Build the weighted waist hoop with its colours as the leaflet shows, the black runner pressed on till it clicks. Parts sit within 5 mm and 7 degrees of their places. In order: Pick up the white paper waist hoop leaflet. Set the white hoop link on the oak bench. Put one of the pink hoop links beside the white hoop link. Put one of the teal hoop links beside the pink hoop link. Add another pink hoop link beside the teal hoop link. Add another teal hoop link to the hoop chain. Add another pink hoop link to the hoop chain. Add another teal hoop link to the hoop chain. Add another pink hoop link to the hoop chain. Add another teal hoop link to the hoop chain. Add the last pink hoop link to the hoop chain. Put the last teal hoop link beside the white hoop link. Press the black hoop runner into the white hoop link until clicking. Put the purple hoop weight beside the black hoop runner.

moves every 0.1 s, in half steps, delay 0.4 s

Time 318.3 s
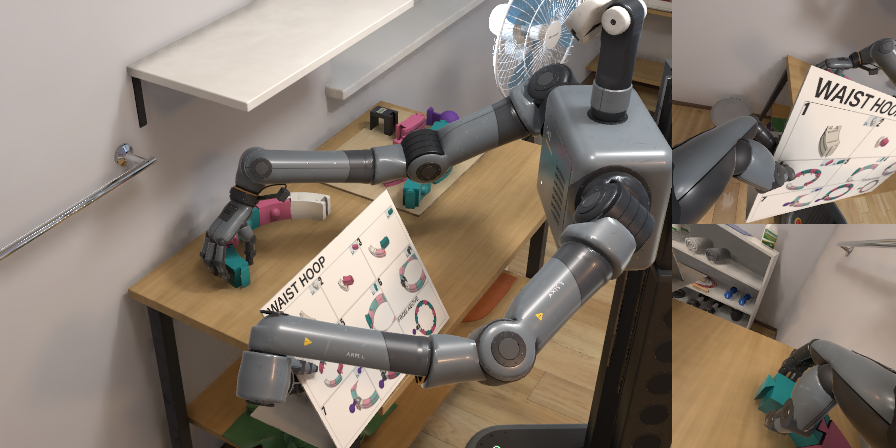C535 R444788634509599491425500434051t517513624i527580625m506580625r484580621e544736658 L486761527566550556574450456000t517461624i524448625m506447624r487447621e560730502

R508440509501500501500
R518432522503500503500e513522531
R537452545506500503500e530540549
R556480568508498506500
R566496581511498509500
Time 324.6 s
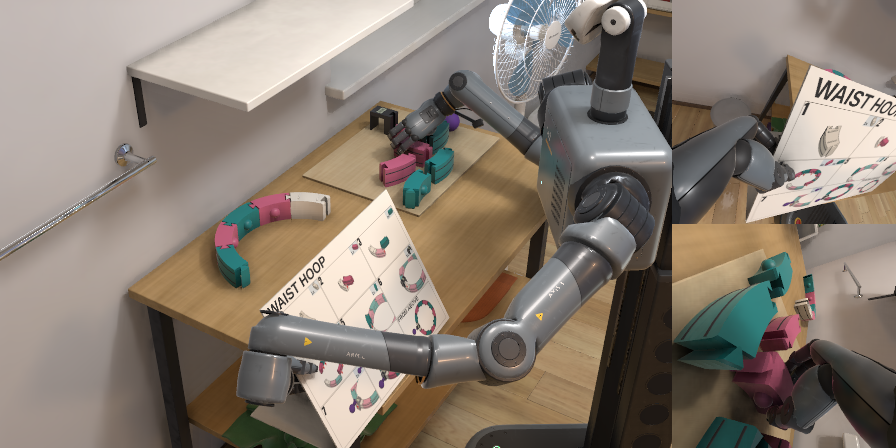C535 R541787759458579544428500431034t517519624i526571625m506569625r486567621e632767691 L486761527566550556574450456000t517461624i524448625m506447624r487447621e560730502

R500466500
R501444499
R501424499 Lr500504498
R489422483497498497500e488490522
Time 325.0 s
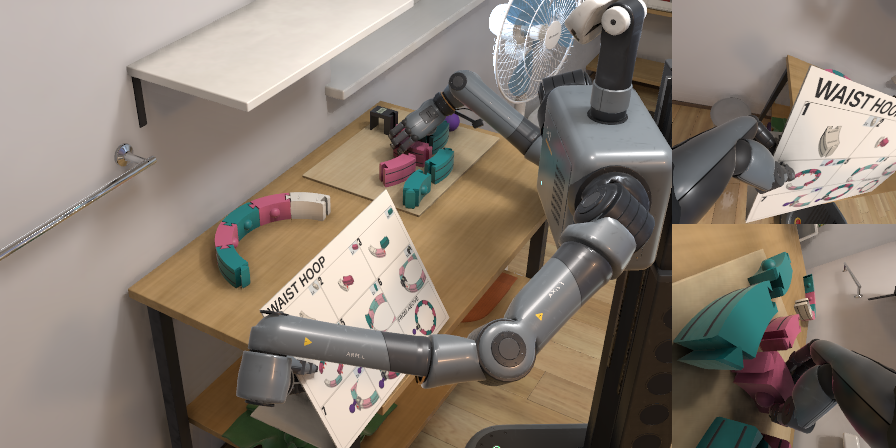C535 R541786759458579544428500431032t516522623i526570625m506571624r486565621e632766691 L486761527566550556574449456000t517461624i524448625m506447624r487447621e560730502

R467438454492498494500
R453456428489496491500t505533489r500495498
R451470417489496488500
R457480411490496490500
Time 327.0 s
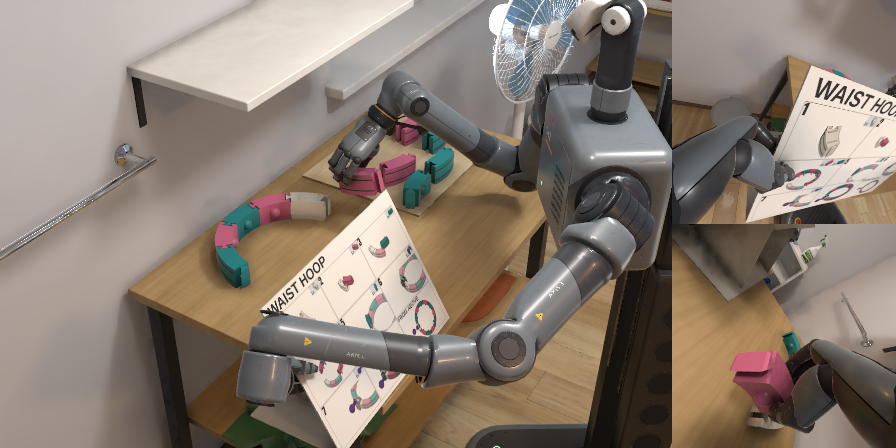C535 R502763678470592524438500422032t518522623i526570625m506570625r486564620e602767694 L486761527566550556574449456000t517461624i524448625m506447624r487446621e560730502

R425506430504496507500e438492470
R424508432505494509500e440490469
R424510435507494510500
R422510436505496511500t503533488i498479493
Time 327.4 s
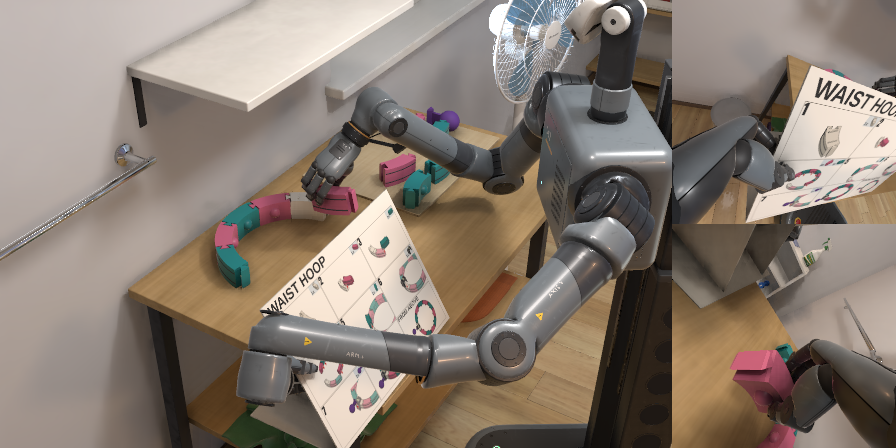C535 R487764662466591525440500420031t518522623i526570625m506570625r486563620e588766689 L486761527566550556574449456000t517461624i524448625m506447624r487446621e560730502

R422512436505496511500
R426516438507496513500
R432518438508496514500
R448518442507496513500
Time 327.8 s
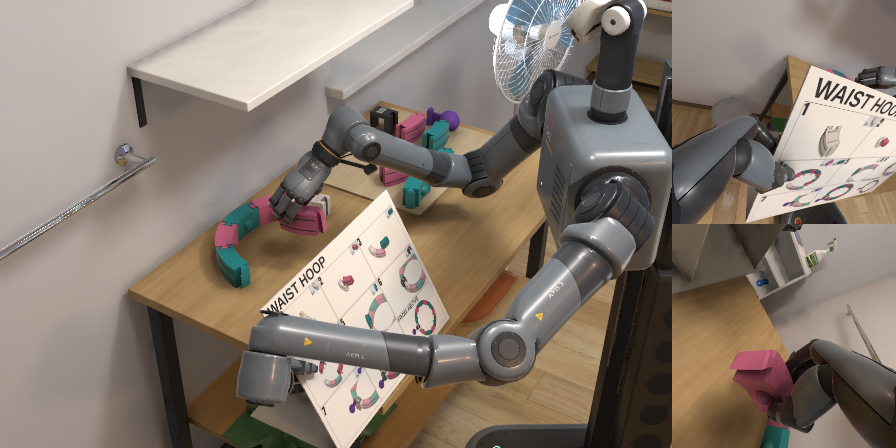C535 R470766647460587528443501418031t518522623i526570625m506570625r486563620e574763682 L486761527566550556574449456000t517461624i524448625m506447624r487446621e560731502

R469518450504496510500
R487518463503496509500
R498518474
R503514486500500503500
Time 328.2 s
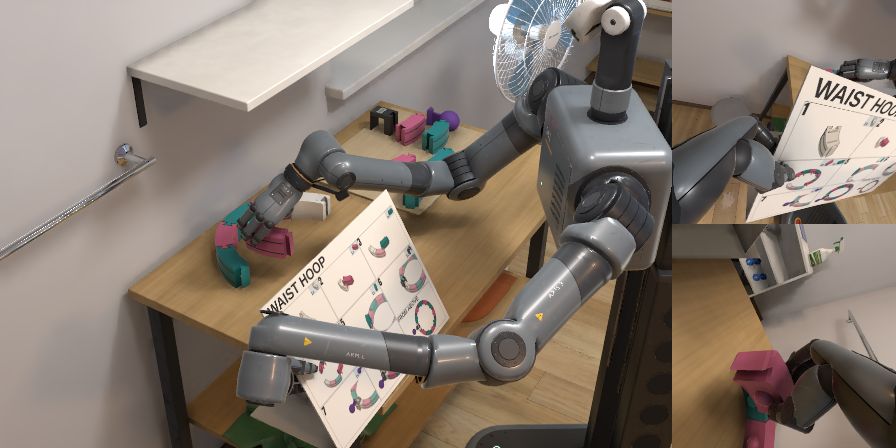C535 R455770633452582532445501416031t518522623i526570625m506570625r486564620e565759673 L486761527566550556574449456000t517461624i524448625m506447624r487446621e560730502

hold
hold
hold
hold
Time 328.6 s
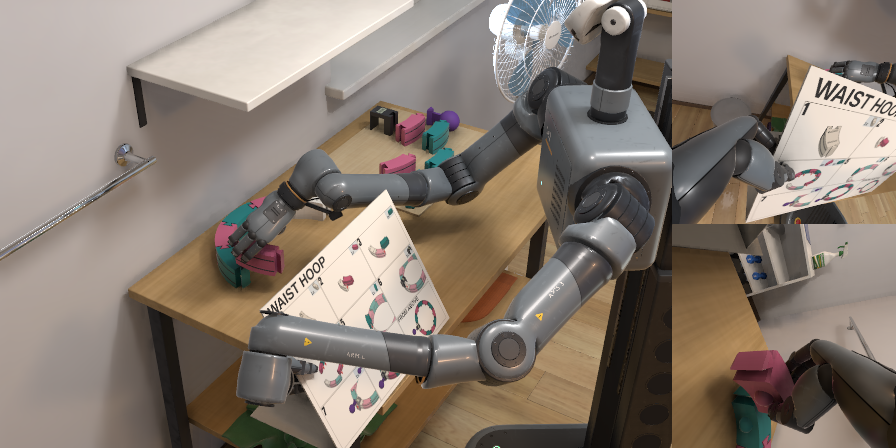C535 R453773627448579533446500416031t518522623i526570625m506570625r486564620e565760670 L486761527566550556574449456000t517461624i524448625m506447624r487446621e560730502

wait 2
R500500500
R496500498500496500500
R493502496500492497500
R494506497500494497500
R497508500t503533489
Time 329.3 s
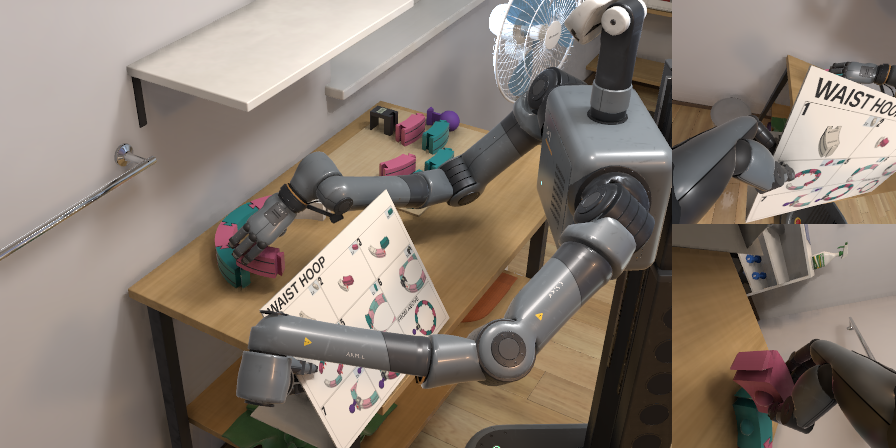C535 R453774627448579533446500416031t518522623i526570625m506570625r486564620e565760670 L486761527566550556574449456000t517461624i524448625m506447624r487446621e560730502

R500508500
R503510500
R503510500
R500510500
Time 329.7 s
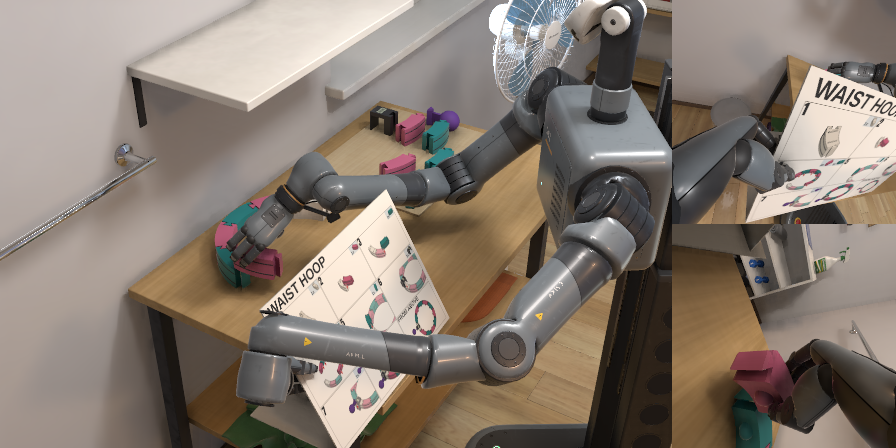C535 R452775626448580531450500414031t518522623i526570625m506570625r486564620e564759670 L486761527566550556574449456000t517461624i524448625m506447624r487446621e560730502

R500510500
R501510501
R501510501
R500510500
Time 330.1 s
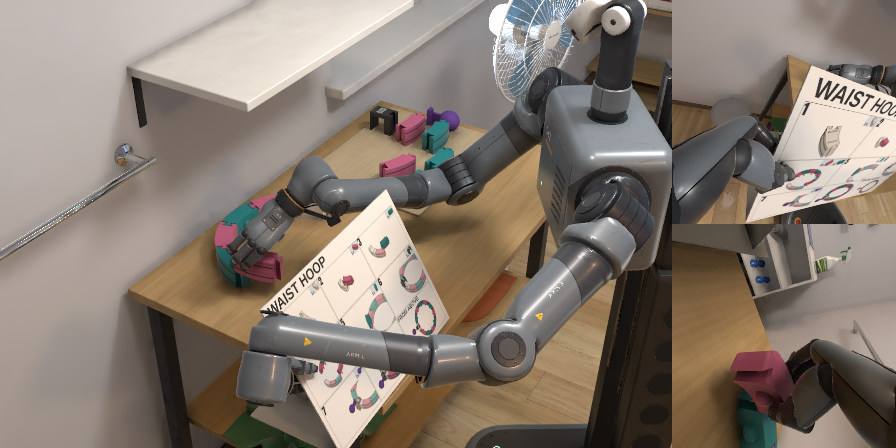C535 R452777626448580531450500414031t517522623i526570625m506570625r486564620e565759670 L486761527566550556574449456000t517461624i524448625m506447624r487446621e560730502

R501510499
R501510499
R500510500
R501508501
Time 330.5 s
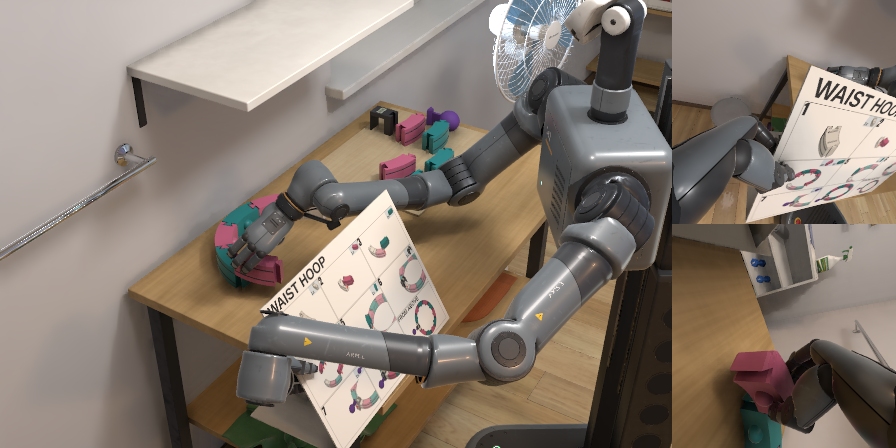C535 R452780627448580531450500414031t517522623i526570625m506570625r486564620e565760670 L486761527566550556574449456000t517461624i524448625m506447624r487446621e560730502

R501510501
R500510500
R500508500
R500508500
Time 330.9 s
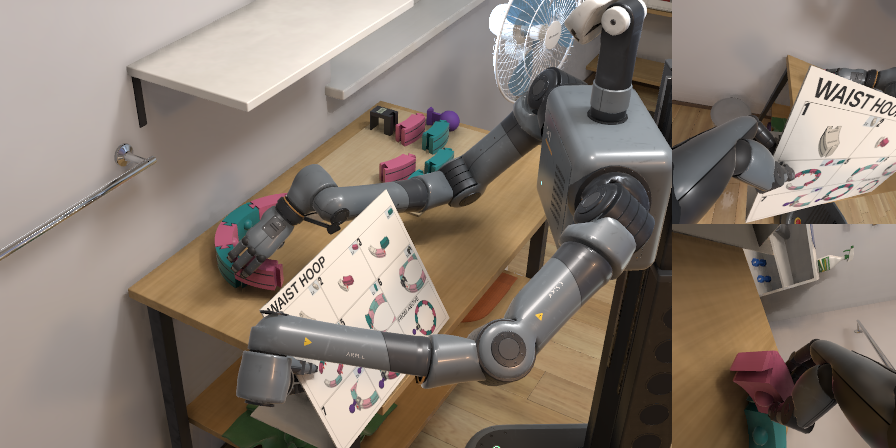C535 R452782626448580531450500414031t517522623i526570625m506570625r486564620e566760670 L486761527566550556574449456000t517461624i524448625m506447624r487446621e560730502

R501510501
R503510500
R500508500
R500508500 Lm500507497r500503499
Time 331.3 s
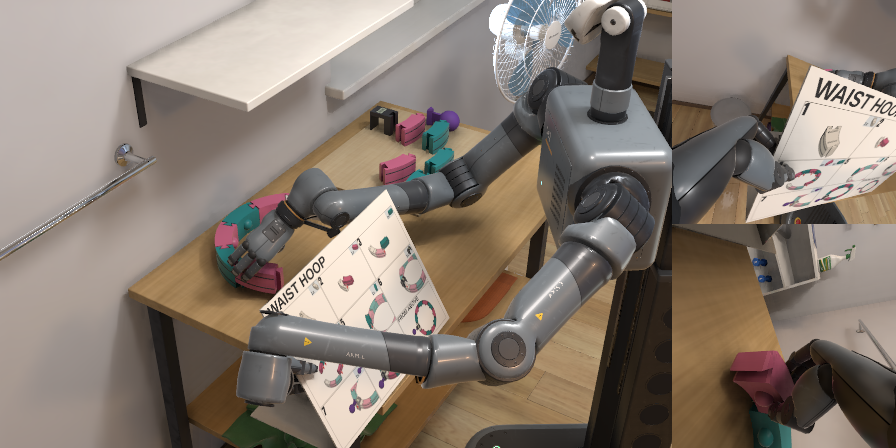C535 R452784626448580531450500414031t517522623i526570625m506570625r486564620e566761670 L486761527566550556574449456000t517461624i524448625m506447624r487446621e560730502

R500510500
R501510501
R501510501
R501510501
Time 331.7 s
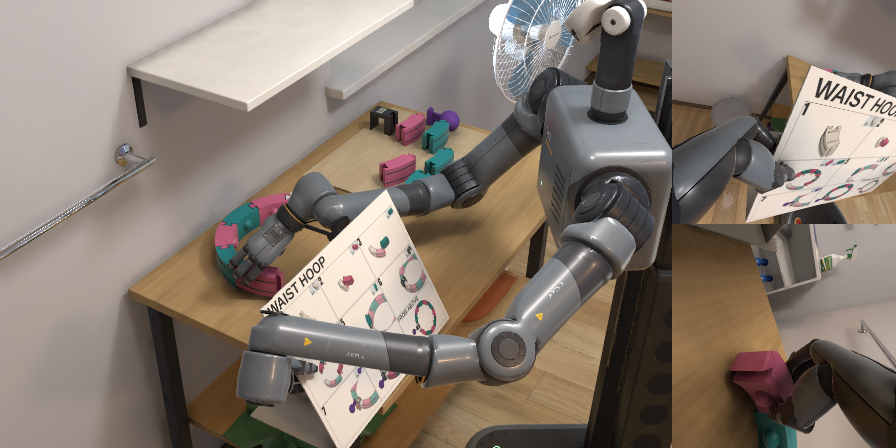C535 R452787626448580531450500414031t517522623i526570625m506570625r486564620e567761670 L486761527566550556574449456000t517461624i524448625m506447624r487446621e560730502

hold
R501504499
hold
R500504500
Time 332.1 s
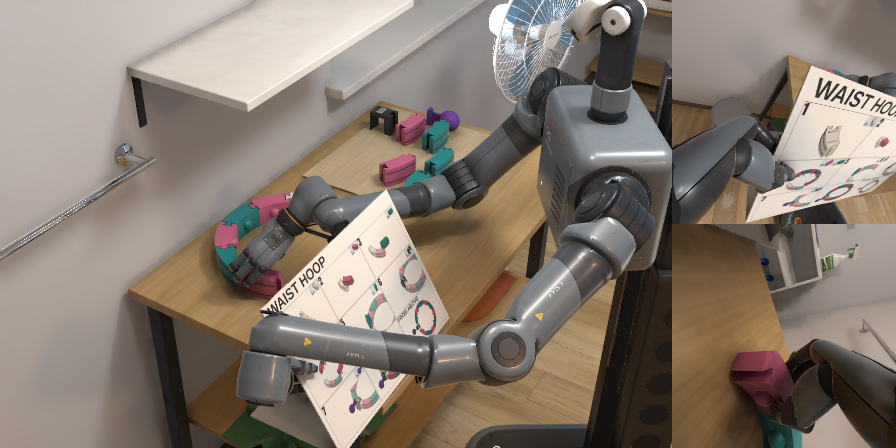C535 R452789627448580531450500414031t517522623i526570625m506570625r486564620e567761669 L486761527566550556574449456000t517461624i524448625m506447624r487446621e560730502

R500500500500500500500
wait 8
Rt502519496i499488497m500494498r500499500
Rt500502500i500499500m500499500r500499500
Rt500499500i500501500m500501500r500501500
Rt500499500i500502500m500502500r500502500
Rt500499500i500502500m500502500r500503500
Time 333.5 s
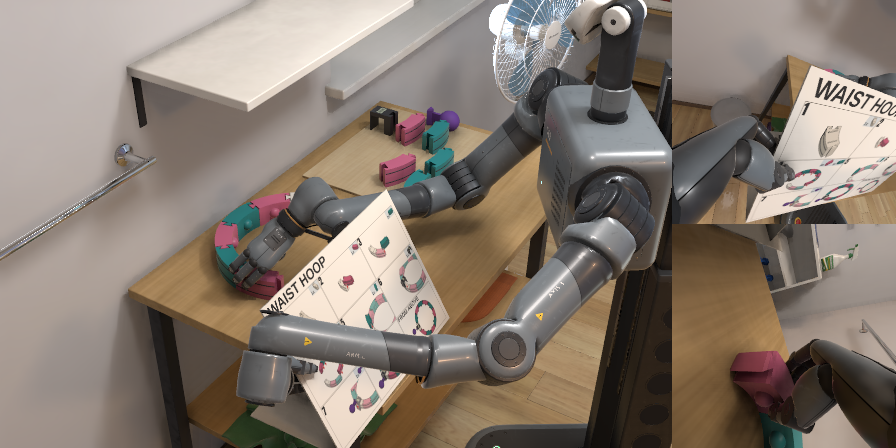C535 R452789626447579531450500414032t517521623i526570625m506570625r486564620e567762669 L486761527566550556574449456000t517461624i524448625m506447624r487446621e560730502

Rt500499500i500502500m500503500r500504500
Rt500493499i501507500m500507500r499511500
Ri501508500m500508500r499512501
Rt500495500i501505500r499510501
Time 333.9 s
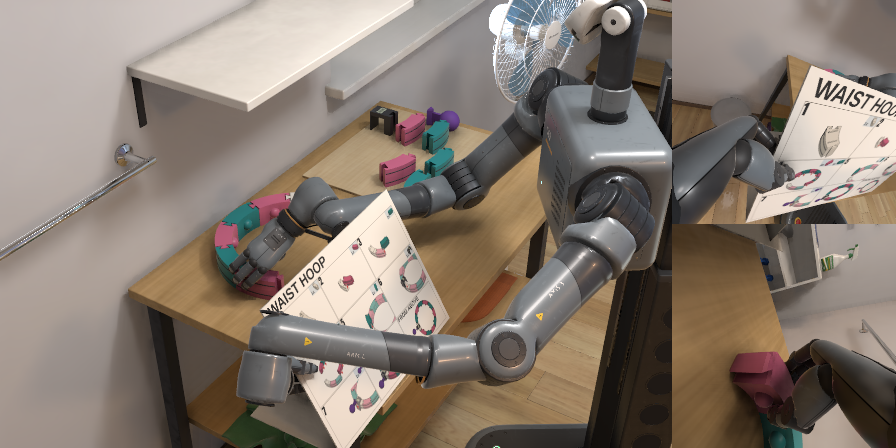C535 R452789626448579531450500414037t517519624i526572625m506572625r486565620e567762669 L486761527566550556574449456000t517461624i524448625m506447624r487446621e560730502

Rt500499501
Rr500503500
Rt500501500
R500490500
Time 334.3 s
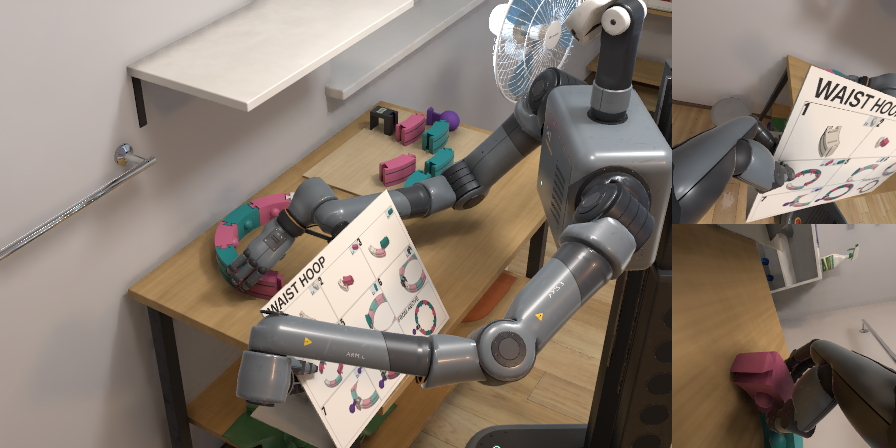C535 R452789626448579531450500414051t517512623i527580625m506580625r485578621e567762669 L486761527566550556574449456000t517461624i524448625m506447624r487446621e560730502

R501470501
R503448503
R504428507500502500500
R508430526500508500500
R516454560501520501500
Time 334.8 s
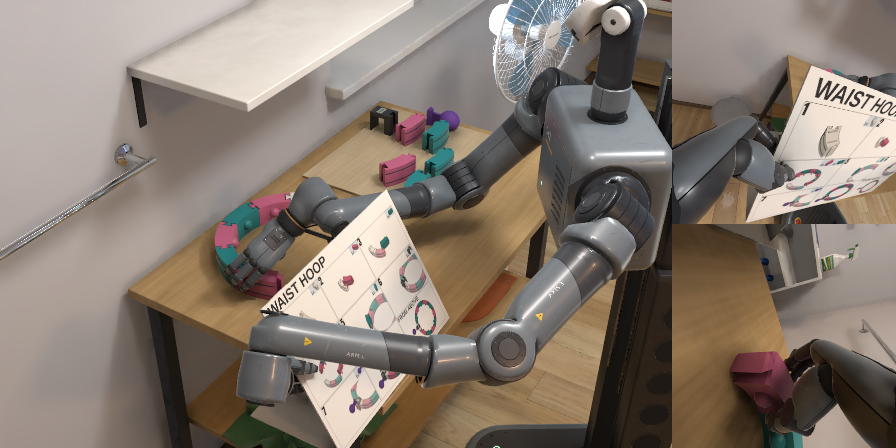C535 R452787626448579531450500414050t517513624i527580625m506580625r484580621e567761670 L486761527566550556574449456000t517461624i524448625m506447624r487446621e560730502

R529478586501528501500
R546488589501530501500
R560492583503530500500
R572492572504528502500
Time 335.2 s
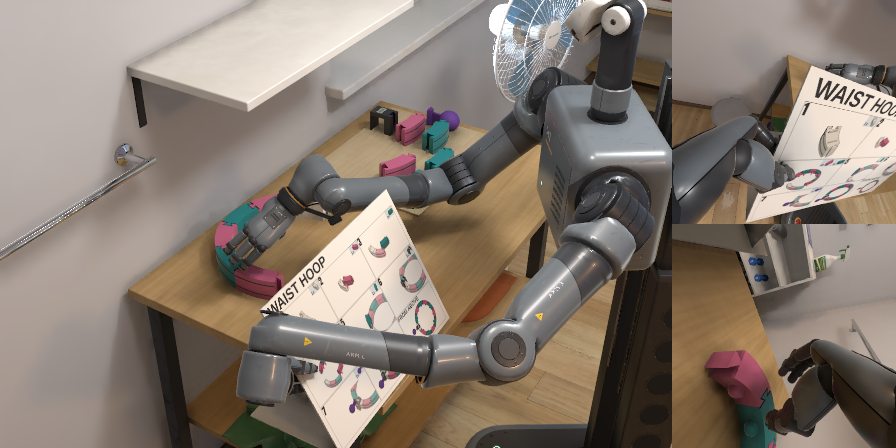C535 R453774631449579533446500416050t517513623i527580625m506581625r484581621e566760673 L486761527566550556574449456000t517461624i524448625m506447624r487446621e560730502

R581492561504530502500
R587492553503532500500
R587492547503534500500
R584494541504536502500
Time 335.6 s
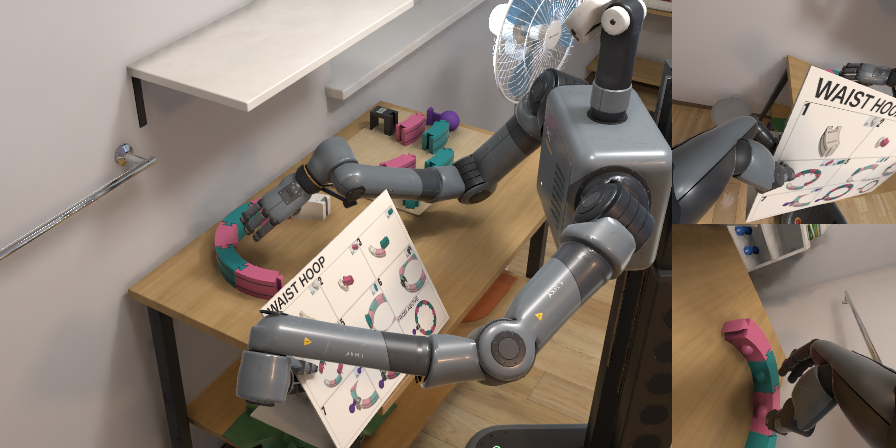C535 R464771650456578545429500430050t517513623i527580625m506581625r484581621e578766680 L486761527566550556574449456000t517461624i524448625m506447624r487446621e560730502

R567496538504538502500
R542498538503538500500
R525500543504538499500
R519502549504538499500
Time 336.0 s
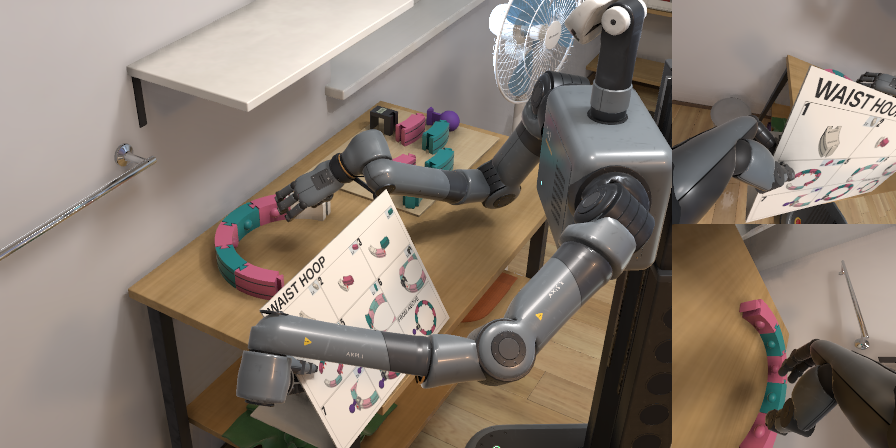C535 R483769662467577555414500449050t517513623i527580625m506581625r484581621e592771681 L486761527566550556574449456000t517461624i524448625m506447624r487446621e560730502

R519500554504536502500
R524500560504536502500
R531502567504536499500
R535504572504536499500
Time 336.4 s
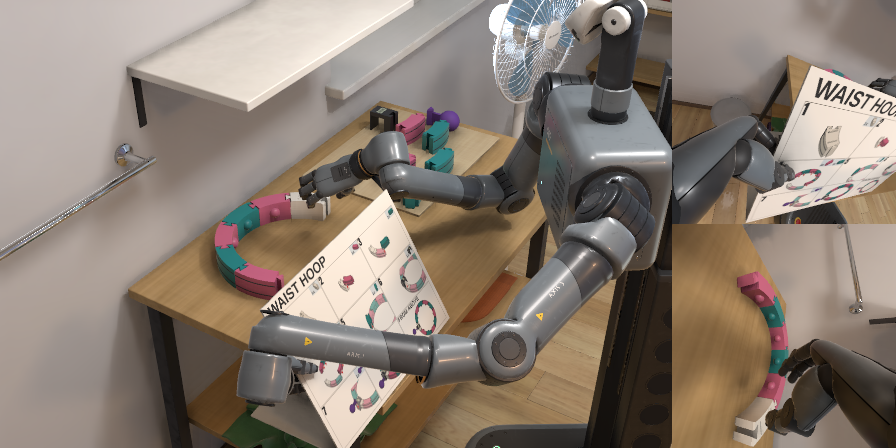C535 R492768670481575563404500472050t517513623i527580625m506581625r484581621e594772679 L486761527566550556574449456000t517461624i524448625m506447624r487446621e560730502

R539504576504536499500
R545506579504536499500
R555506575503534500500
R572508564503530500500
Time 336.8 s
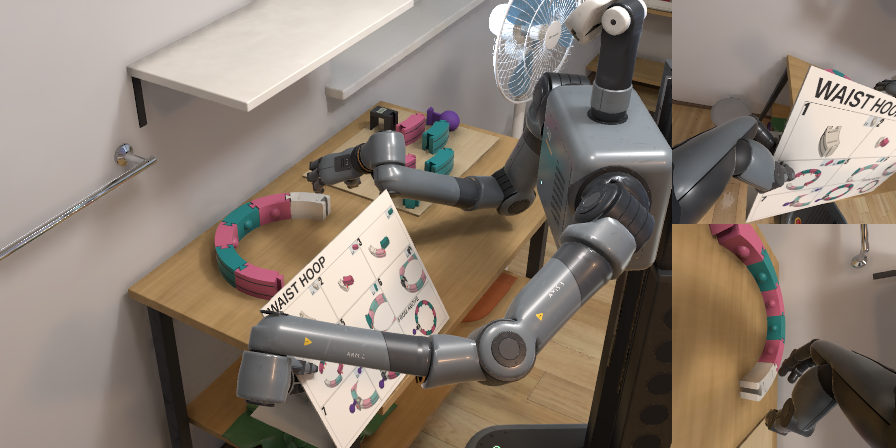C535 R499768685502573568400500502050t517513623i527580625m506581625r484581621e596772679 L486761527566550556574449456000t517461624i524448625m506447624r487446621e560730502

R585506554504526499500
R592508547503524497500
R594508543501522499500
R595508539503522500500
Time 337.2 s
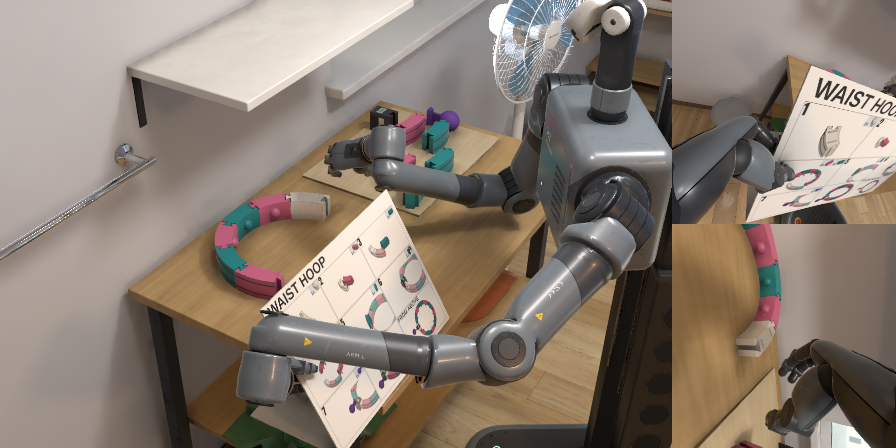C535 R510770702520572567404500528050t517513623i527580625m506581625r484581621e603773681 L486761527566550556574449456000t517461624i524448625m506447624r487446621e560730502

R588508529501520499500
R572510517501516499500
R551516510501510499500
R531522506501506499500
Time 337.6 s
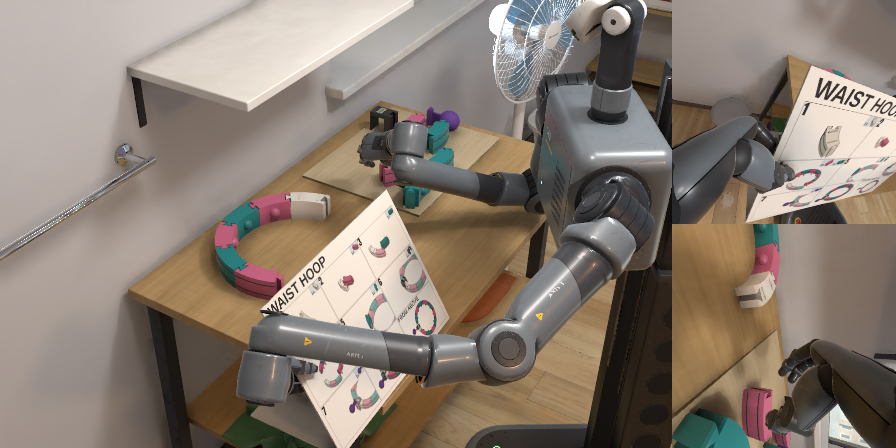C535 R531772712531571563411500545050t517513623i527580625m506581625r484581621e619773681 L486761527566550556574449456000t517461624i524448625m506447624r487446621e560730502

R517520503
hold
hold
hold
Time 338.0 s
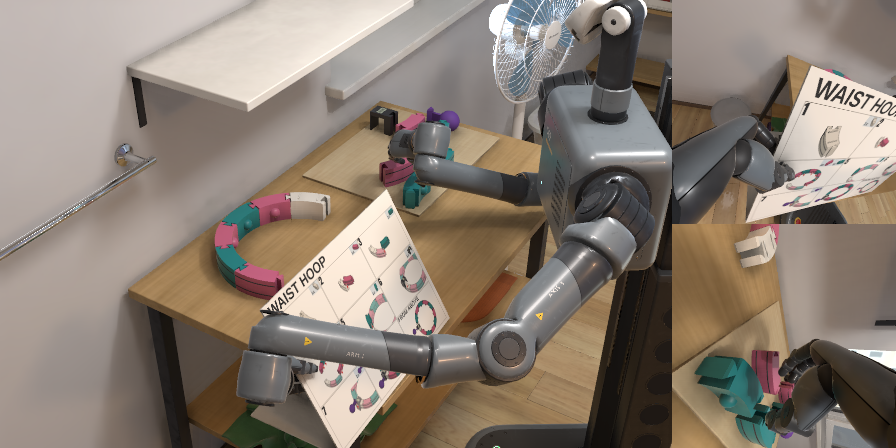C535 R545775716538570560416499553050t517513623i527580625m506581625r484581621e630772679 L486761527566550556574449456000t517461624i524448625m506447624r487446621e560730502

R500500500
hold
hold
R500508500
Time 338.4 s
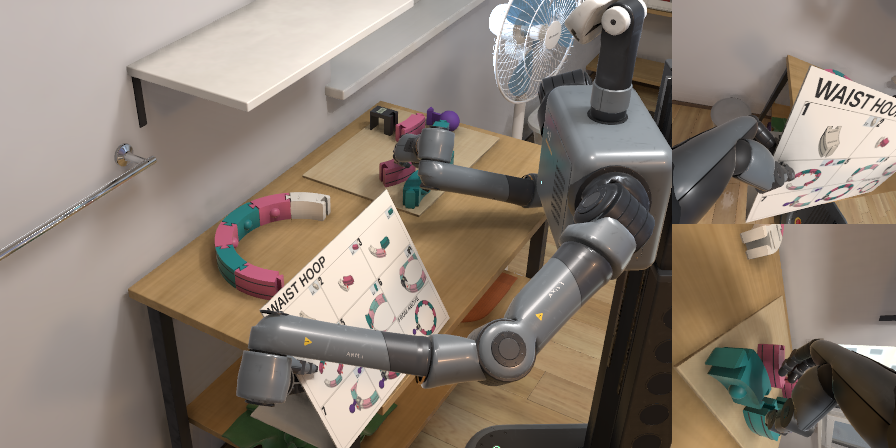C535 R547777716538570560416500554050t517513623i527580625m506581625r484581621e632772679 L486761527566550556574449456000t517461624i524448625m506447624r487446621e560730502

R500514497e504498504
R501520499
R501524501
R500528500
R500528500
R500524500
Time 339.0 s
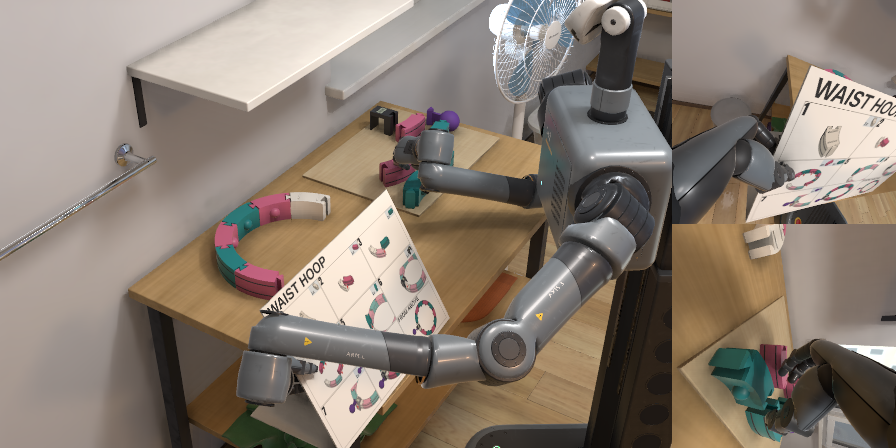C535 R547779716538570560416499554050t517513623i527580625m506581625r484581621e633772679 L486761527566550556574449456000t517461624i524448625m506447624r487446621e560731502

R500518500 Lt507469485m500508496r500504498
R500512500
R500508500
R500504500
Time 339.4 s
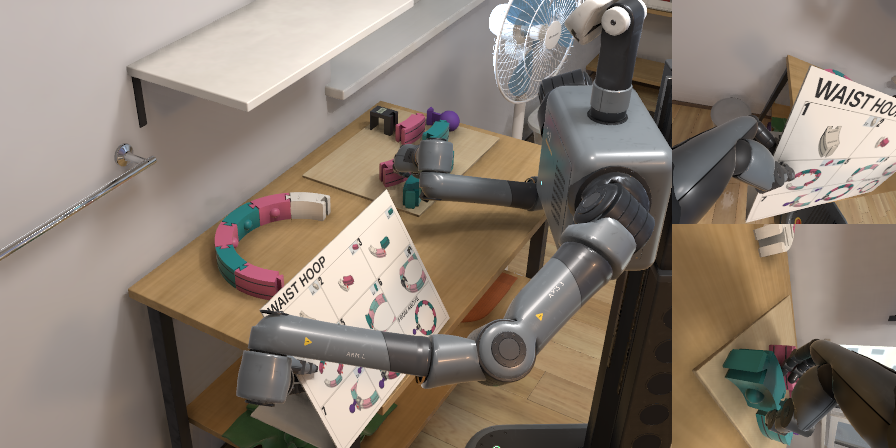C535 R547784716539570560416500554050t517513623i527580625m506581625r484581621e634771678 L486761527566550556574449456000t517461624i524448625m506447624r487446621e560731502

hold
hold
Rt500505500i500495500m500494500r500495500
hold
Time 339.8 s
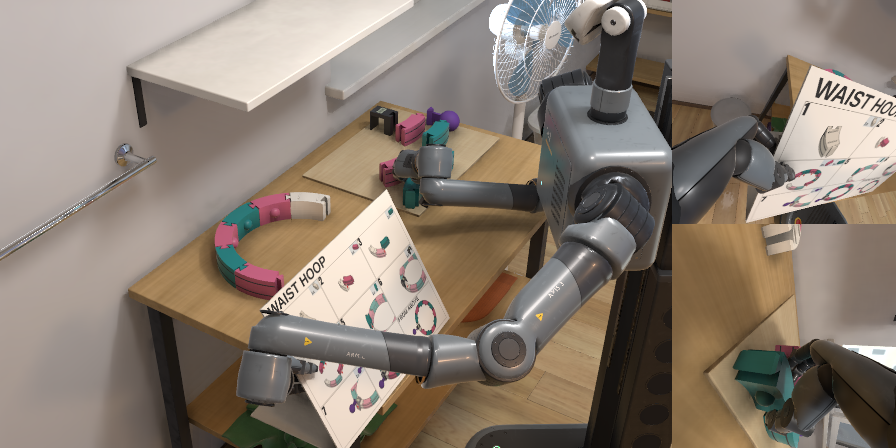C535 R546787716539570560416500554050t517513623i527580625m506581625r484581621e635771678 L486761527566550556574449456000t517461624i524448625m506447624r487446621e560731502

Rt500505500i499494500m500494500r500495500
Rt500504500i499494500m500494500r500495500
Rt500504500i499494500m500494500r500495500
Rt500504500i499494500m500494500r500495500
Rt501500500i500498500m500499500r501494500
